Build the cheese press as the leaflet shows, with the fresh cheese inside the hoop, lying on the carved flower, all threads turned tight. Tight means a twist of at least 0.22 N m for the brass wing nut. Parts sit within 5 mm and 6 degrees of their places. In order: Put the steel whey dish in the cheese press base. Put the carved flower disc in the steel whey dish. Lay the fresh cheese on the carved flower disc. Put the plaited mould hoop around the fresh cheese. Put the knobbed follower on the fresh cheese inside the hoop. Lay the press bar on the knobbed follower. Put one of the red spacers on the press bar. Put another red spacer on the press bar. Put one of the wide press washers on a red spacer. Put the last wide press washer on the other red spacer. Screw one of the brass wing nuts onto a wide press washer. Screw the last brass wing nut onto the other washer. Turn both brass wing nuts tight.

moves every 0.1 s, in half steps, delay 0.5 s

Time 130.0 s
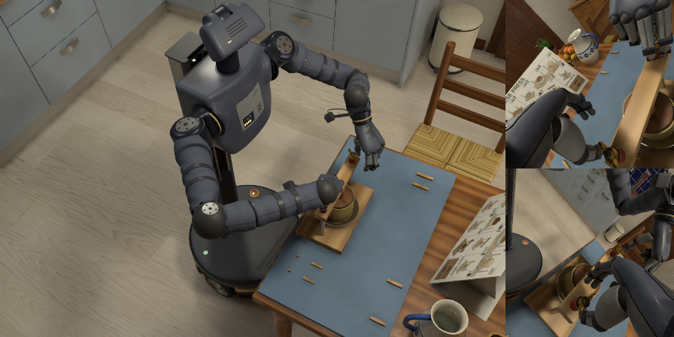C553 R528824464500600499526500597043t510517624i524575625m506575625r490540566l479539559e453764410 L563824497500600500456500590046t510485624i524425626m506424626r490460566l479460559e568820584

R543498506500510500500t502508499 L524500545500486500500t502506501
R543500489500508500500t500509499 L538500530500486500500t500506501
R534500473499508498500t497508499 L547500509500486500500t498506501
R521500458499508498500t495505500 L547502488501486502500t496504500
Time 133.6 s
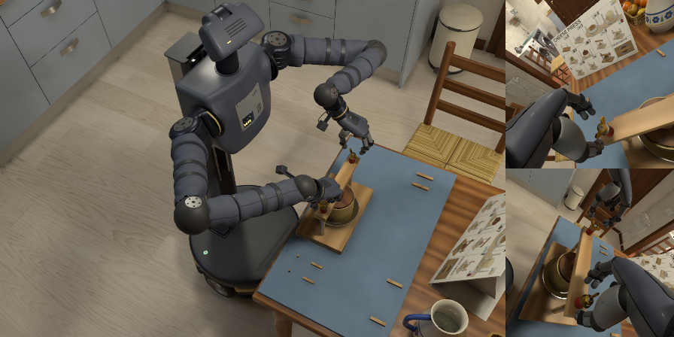C553 R529825462501600500571499570044t516516625i524575625m506575625r490540566l479539559e445757410 L558820509500600500406500535042t516481624i524425626m506424626r490460566l479460559e580787583

R502502493500446500500t500512500i500489500m500488500 L501528498500482500500t500488500i500513500m500513500e502488487
R501502496500458500500t500512500i500489500m500488500 L502522499500488500500t500489500i500509500m500512500e498496488
R499500498500482500500t500504500i500496500m500495500 L499512502500498500500t500496500i500506500m500506500e500498500
R498500501500504500500t500504500i500496500m500496500 L499502502500510500500m500504500
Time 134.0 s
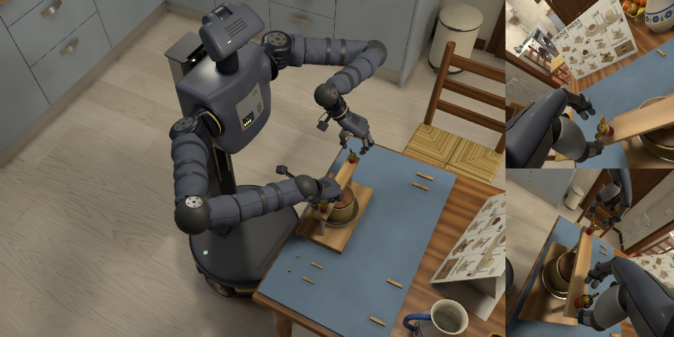C553 R529825462500600500569500572042t515518625i524575625m506575625r490540566l479539559e445757410 L558820509500600500406500534042t515481624i524425626m506424626r490460566l479460559e580787583

R498500501500518500500t500506498i500498499m500497498 L500500500500518500500t500495498i499504498m500502498
R500500500500524500500t501514495i499495498m500493497r500500497l500500498 L500500500500522500500t500489496i498507497m499504497r500500497l500500498
R502500501500530500500t501509497i499498499m500495497 L500500500500530500500t500486495i498508497m499505497
R501498502500538500500m499494498r500500497l501500497 L500498500500538500500t500485495i498510497m500505498r500500497l501500497
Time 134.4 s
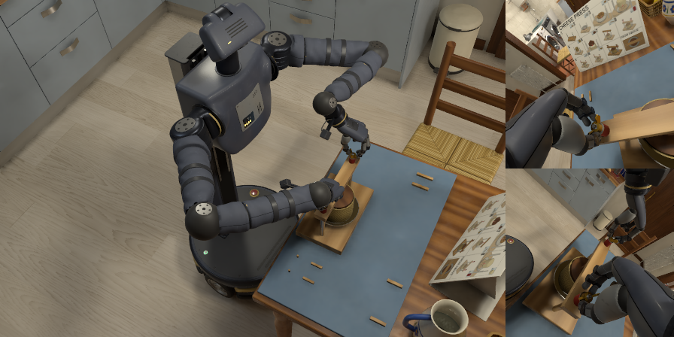C553 R530826461500600500540500592015t516531625i524562625m506561626r490540566l479539559e450763410 L558826509500600500403500524014t515468625i524439626m507440626r490460566l479460559e580785581

R501498504500550500500t501511497i500498500m499492497r500500497e483456507 L502498499498546501500t501483494i498512496m500504498r500500497
R503500503498560501500t502514495i500497499m499491496l501501498 L502498499498550501500t501483494r500500497l501499498
R502500501498560501500t503516495i499496499m499490496r500500497l500500498e498432520 L502498499498550501500i499513496m500503499r500500497l500500498
R502500501500558500500t503518494i499497499m499490496l500500498e504444520 L502498499500548500500t501484495r500500497l500500498
